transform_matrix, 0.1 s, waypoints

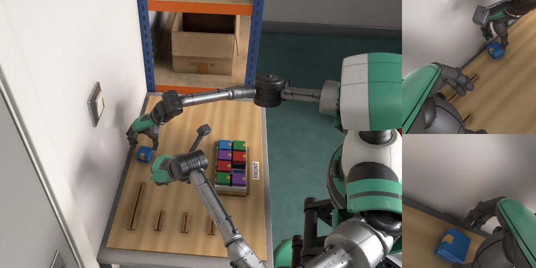R 735 -70 76, -1 0 -100, 100 -5 -1, 56, tips 15 11 125, 24 82 125, 6 82 125, -10 40 66, -21 39 59. L 565 119 182, -15 -32 -93, -96 26 6, 60, tips 15 -9 124, 24 -84 126, 6 -84 126, -10 -40 66, -21 -39 59. Base. Camera 345 778 1016, 16 -70 -70, -97 -23 1
right matrix: 0.050 0.999 -0.006 0.735 0.999 -0.050 0.002 -0.070 0.002 -0.006 -1.000 0.076; gripper: 0.056; thumb: 0.015 0.011 0.125; index: 0.024 0.082 0.125; middle: 0.006 0.082 0.125; ring: -0.010 0.040 0.066; little: -0.021 0.039 0.059
left matrix: -0.226 -0.963 -0.147 0.565 -0.909 0.263 -0.324 0.119 0.351 0.061 -0.934 0.182; gripper: 0.060; thumb: 0.015 -0.009 0.124; index: 0.024 -0.084 0.126; middle: 0.006 -0.084 0.126; ring: -0.010 -0.040 0.066; little: -0.021 -0.039 0.059
base: 0.000 0.000 0.000

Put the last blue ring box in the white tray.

right matrix: 0.047 0.999 -0.003 0.737 0.999 -0.047 0.001 -0.070 0.001 -0.003 -1.000 0.070; gripper: 0.053; thumb: 0.015 0.013 0.125; index: 0.024 0.079 0.125; middle: 0.006 0.079 0.125; little: -0.022 0.039 0.059
left matrix: -0.226 -0.963 -0.147 0.565 -0.909 0.263 -0.324 0.118 0.351 0.060 -0.934 0.182; gripper: 0.061
